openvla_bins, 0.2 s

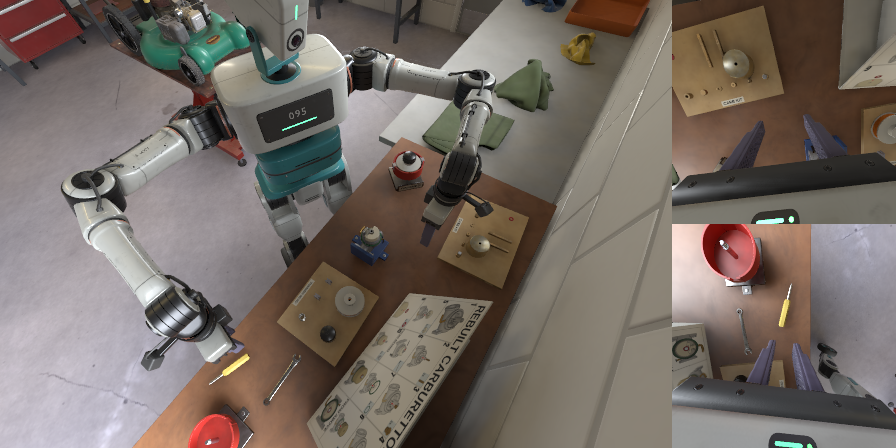R -239 270 702, 8 50 86, -65 -63 43, 32. L 267 19 832, 7 51 86, -61 71 -37, 73. Base. Camera 864, -7 -51 -86

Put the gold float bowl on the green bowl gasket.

128 128 128 128 128 128 63 167 132 131 128 128 128 146 128 128 128
